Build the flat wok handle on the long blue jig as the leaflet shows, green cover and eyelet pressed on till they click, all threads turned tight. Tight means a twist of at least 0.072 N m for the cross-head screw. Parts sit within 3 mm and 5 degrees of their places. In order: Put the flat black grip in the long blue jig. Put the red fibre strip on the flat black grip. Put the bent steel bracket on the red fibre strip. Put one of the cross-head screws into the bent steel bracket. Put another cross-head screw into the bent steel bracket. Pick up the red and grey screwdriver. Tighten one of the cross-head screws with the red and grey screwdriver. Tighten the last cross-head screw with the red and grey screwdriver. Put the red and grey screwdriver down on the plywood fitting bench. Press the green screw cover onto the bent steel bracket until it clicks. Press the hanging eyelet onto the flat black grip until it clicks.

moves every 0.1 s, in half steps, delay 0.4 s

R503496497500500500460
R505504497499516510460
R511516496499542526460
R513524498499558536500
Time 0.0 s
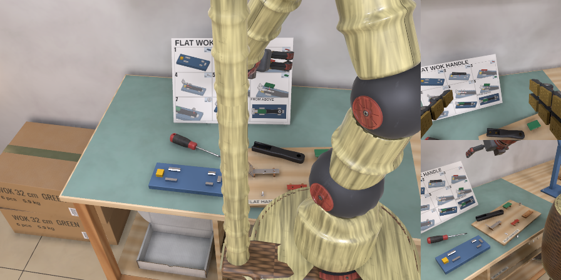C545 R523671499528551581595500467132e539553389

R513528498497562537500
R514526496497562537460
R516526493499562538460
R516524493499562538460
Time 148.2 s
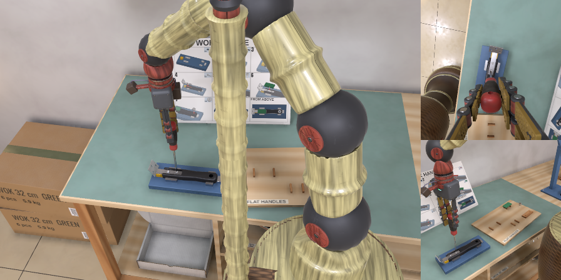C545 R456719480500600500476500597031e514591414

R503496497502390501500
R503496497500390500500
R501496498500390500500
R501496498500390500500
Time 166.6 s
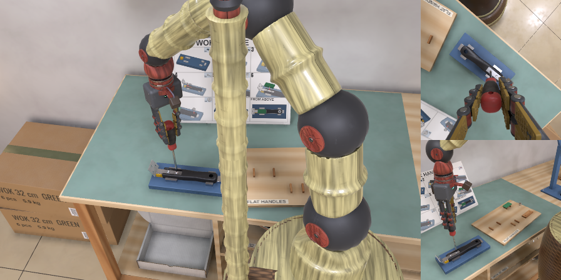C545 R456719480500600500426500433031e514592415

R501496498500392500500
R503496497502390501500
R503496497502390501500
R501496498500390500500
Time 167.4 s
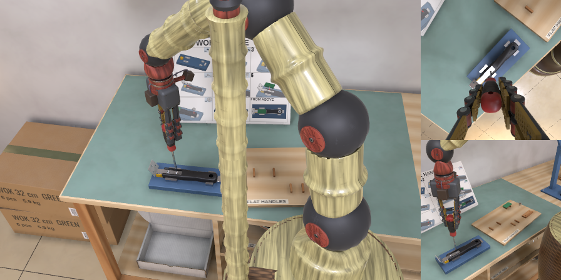C545 R456719480500600500572500431031e514592414

R503512497500484500500
R501510498500542500500
R501506498500588500500
R501506498500608500500
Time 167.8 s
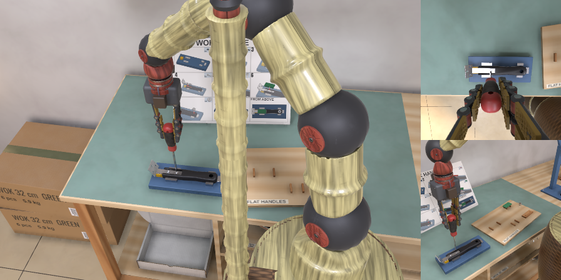C545 R456720480500600500600500500031e514592414

R503504497500610500500
R503504497500612500500
R503504497500612500500
R503504497500612500500
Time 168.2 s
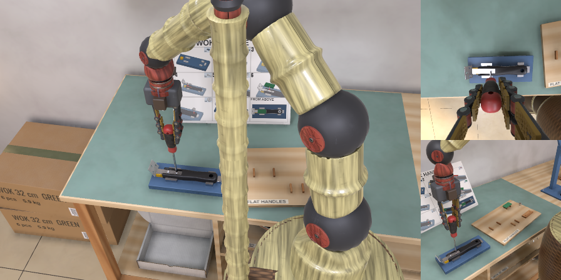C545 R456721480500600500596500472031e513592415

R503504497500612500500
R503504497500612500500
R503504497500612500500
R503504497500612500500
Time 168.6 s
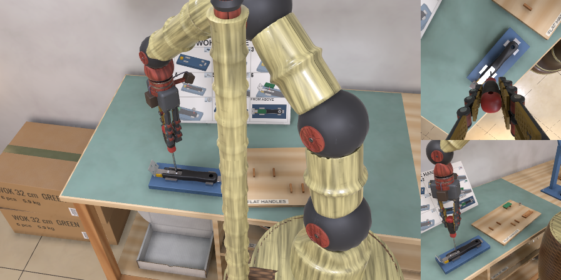C545 R456721480500600500545500411031e513592415

R503504497500612500500
R503504497500612500500
R504504495500612500500
R504504495500612500500
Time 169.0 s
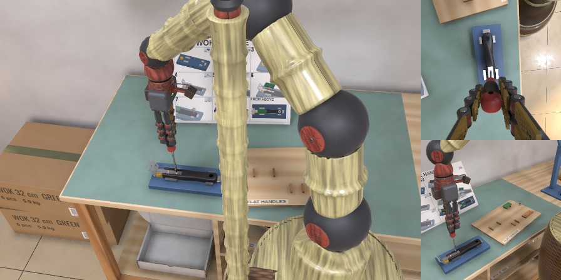C545 R456721480500600500455500411031e513592415

R504504495500612500500
R503504497498612499500
R503504497498612499500
R504504495500612500500
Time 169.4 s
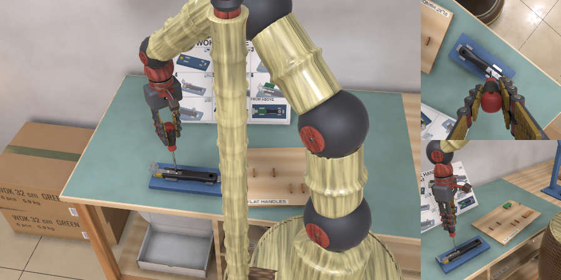C545 R456721480500600500407500463031e514592415

R504504495500612500500
R504504495500612500500
R503504497499612502500
R501504496500612500500
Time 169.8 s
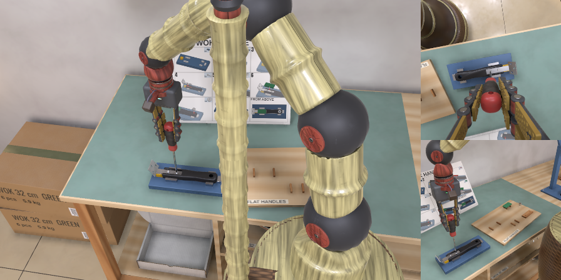C545 R456721481500600500410500543031e513592415

R501504496500604500500
R501504496500566500500
R503504497499526502500
hold
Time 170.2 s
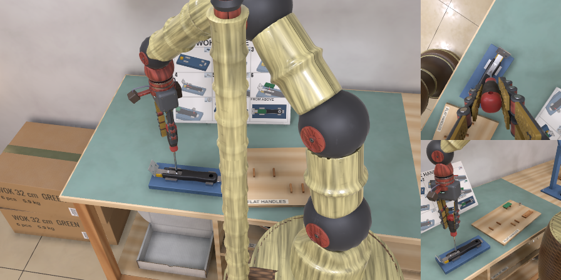C545 R456721480500600500480500598031e513592415

hold
R501494496
R501486496500494500500
R503484497500454500500
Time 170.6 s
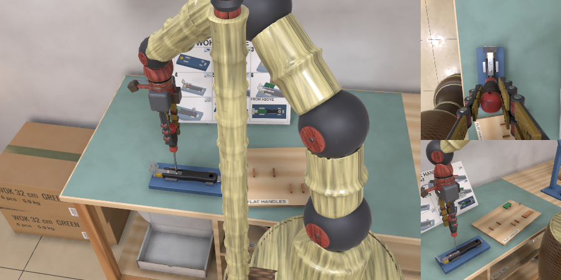C545 R456721480500600500520500598031e513592415

R503488497499412502500
R503494497499394502500
R501496498500392500500
R501496498500390500500
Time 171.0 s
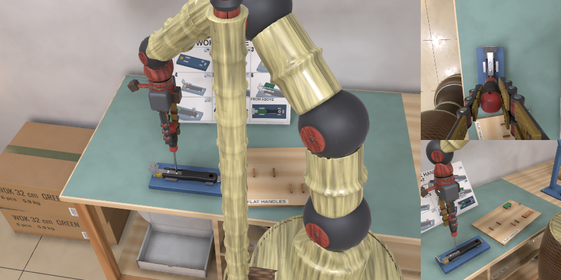C545 R456720480500600500513500599031e514592414

R503496497500390500500
R503496497500390500500
R501496498500390500500
R501496498500390500500
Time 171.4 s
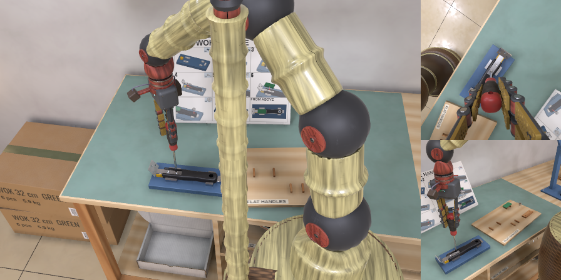C545 R456719480500600500448500585031e514592414

R501496498502390501500
R501496498502390501500
R503496497500390500500
R503496497500390500500
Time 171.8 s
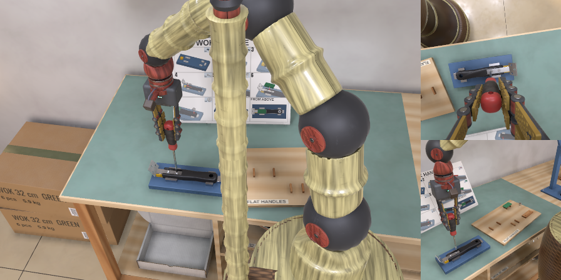C545 R456719480500600500402500519031e514592414

R501496498500390500500
R501496498500392500500
R501496498500390500500
R501496498502390501500
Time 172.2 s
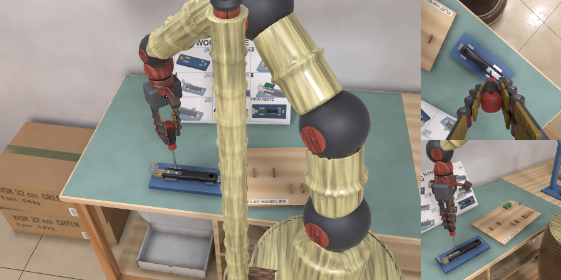C545 R456719480500600500426500433031e514592414

R503496497502390501500
R503496497500390500500
R501496498500390500500
R501496498500390500500
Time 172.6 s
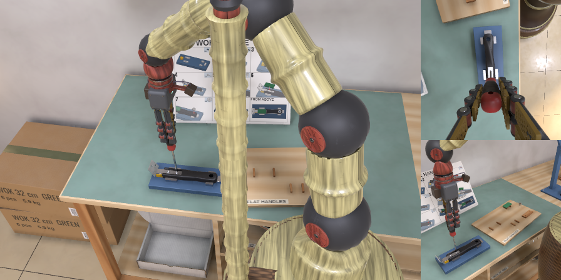C545 R456719480500600500488500401031e514592414

R503496497502390501500
R501496496502390501500
R501496496500398500500
R501506498500436500500
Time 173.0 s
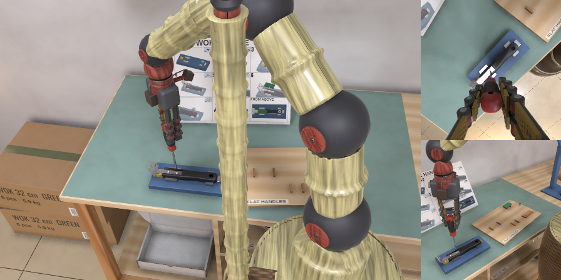C545 R456720480500600500565500424031e514592414

R501514498500484500500
R501510498500540500500
R503506497500584500500
R503506497500604500500
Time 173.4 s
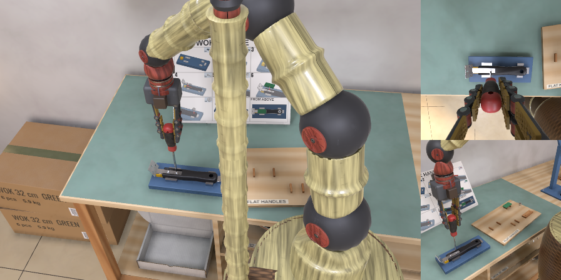C545 R456720480500600500600500495031e514592414

R503504497500608500500
R503504497500608500500
R503504497500608500500
R503504497500608500500
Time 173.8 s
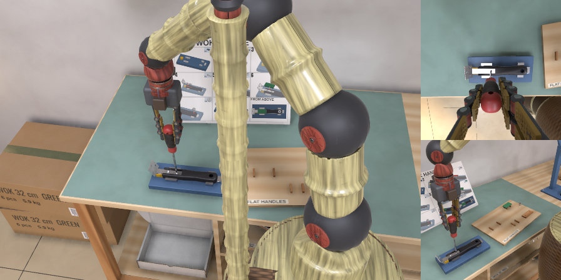C545 R456721480500600500596500474031e513593415

R503504497500606500500
R503504497500606500500
R503504497500608500500
R503504497500608500500
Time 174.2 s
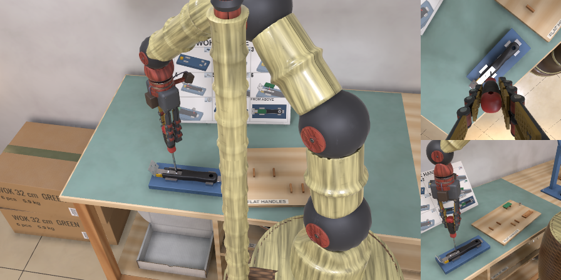C545 R456721480500600500549500413031e514593415

R503504497500608500500
R503504497500608500500
R503504497500608500500
R504504495500608500500
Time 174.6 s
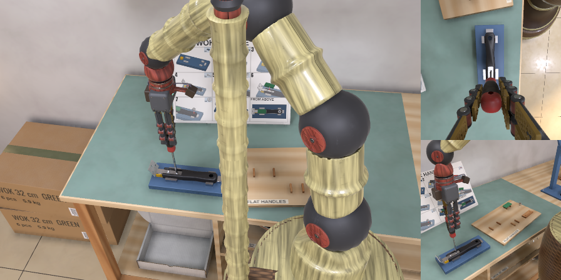C545 R456721480500600500472500404031e514593415

R504504495500608500500
R504504495500606500500
R503504497497606500500
R503504497497608500500
